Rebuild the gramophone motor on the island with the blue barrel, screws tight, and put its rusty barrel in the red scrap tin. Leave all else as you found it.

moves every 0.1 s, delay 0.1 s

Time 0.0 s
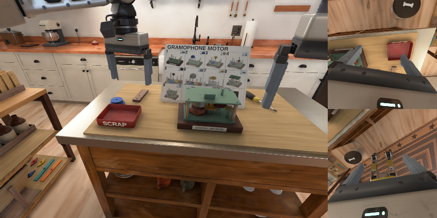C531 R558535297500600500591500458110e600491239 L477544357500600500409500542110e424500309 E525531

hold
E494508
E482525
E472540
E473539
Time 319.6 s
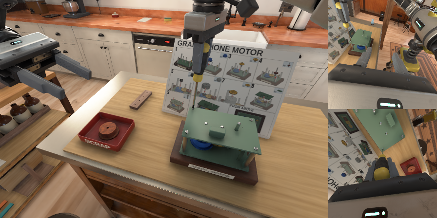C541 R526548342502600498416500446029e559509282 L462540309589535470468500405059e377535265 E518541

R500504499500561500500
R499504500499561500500
R499504500499561500500
R499504500499561500500
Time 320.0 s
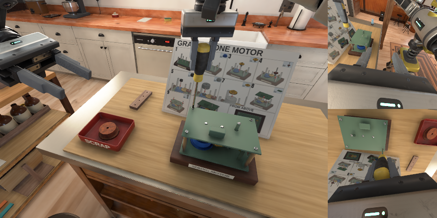C541 R526548341499600497402500522029e560508281 L462540309589535470468500405059e377535265 E518541

R500504500499561500500
R500504501499560500500
R499504500499560500500
R499504500499561500500e504493497
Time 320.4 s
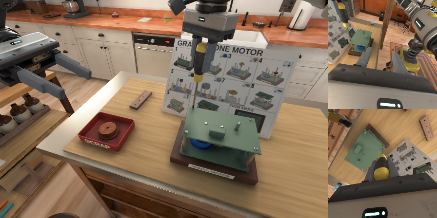C541 R526548342497600499466500594029e562507281 L462540309589535470468500405059e377535265 E518541

R500504500499561500500
R500504501499561500500
R500504501499561500500
R500503500500557500500
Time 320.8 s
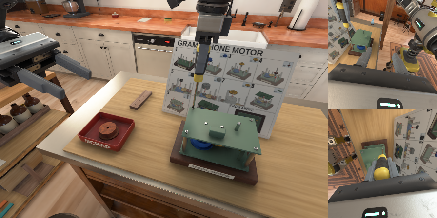C541 R526548342497600501543500590029e563504279 L462540309589535470468500405059e377535265 E518541

R500499500500536500500
R500495500500509500500
R500494500500477500500
R499496500500453500500
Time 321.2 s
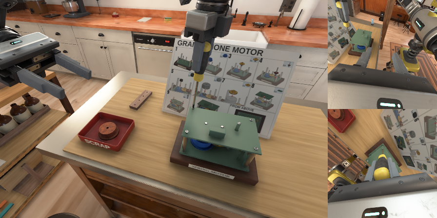C541 R526547342497600502557500582029e563503278 L462539309589535470468500405059e377535264 E518541

R499499500500443500500
R500501500500441500500
R501500499500440500500
R500500499500440499500
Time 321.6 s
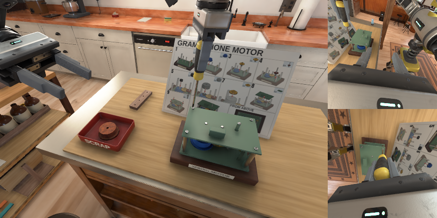C541 R525547341496600499474500597029e561505280 L462539309589535470468500405059e377535264 E518541

R500500499500440499500
R500500500500439500500
R501500500500439500500
R501500500500440500500
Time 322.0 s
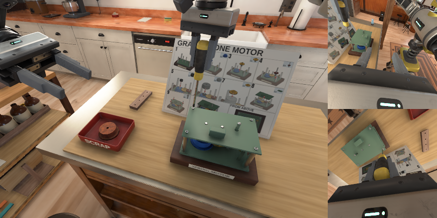C541 R526547341500600497404501529029e559507281 L462540309589535470468500405059e377535264 E518541

R501500500500440500500
R500500500500440500500
R500500500500440500500
R500500500500440500500
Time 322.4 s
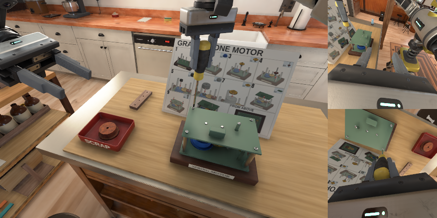C541 R526547341502600497411501454029e559508281 L462540309589535470468500405059e377535264 E518541

R500500500500440500500
R501500501500440500500
R500500501499440500500
R500500501499440500500
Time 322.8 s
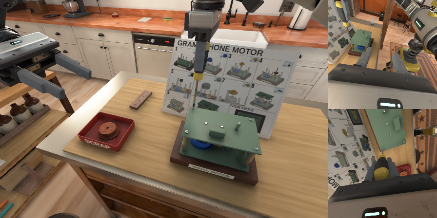C541 R526547342504600500480500402029e559509281 L462540309589535470468500405059e377535264 E518541

R500500500500440500500
R500500500500440500500
R500500500500439500500
R499501500500443500500
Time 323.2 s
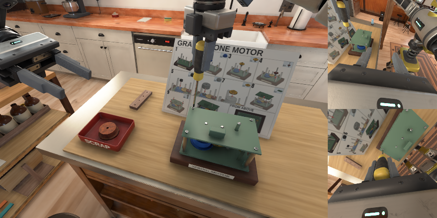C541 R526547342503600502565500424029e562510281 L462540309589535470468500405059e377535264 E518541

R500504500500465500500
R500507500500491500500
R500505500500523500500
R500505500499548500500
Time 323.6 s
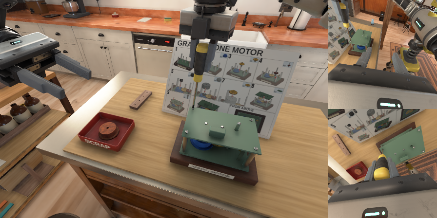C541 R526548342502600503570501428029e564510282 L462540309589535470468500405059e377535265 E518541

R500504500499558500500
R500504500500560500500
R500504500500561500500
R500504500499562500500
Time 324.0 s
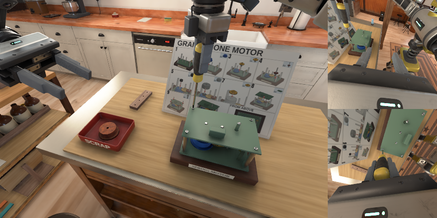C541 R526548342503600500489500401029e561510282 L462540309589535470468500405059e377535265 E518541

R500504500499561500500
R500504499500561500500
R500504499500561500500e499496500
R500504500499561500500
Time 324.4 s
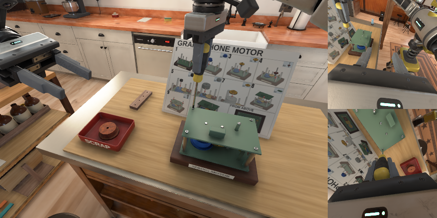C541 R526548341502600498422500437029e560509282 L462540309589535470468500405059e377535265 E518541

R499504500499562500500
R499504500499562499500
R499504500499561500500
R500504500499561500500
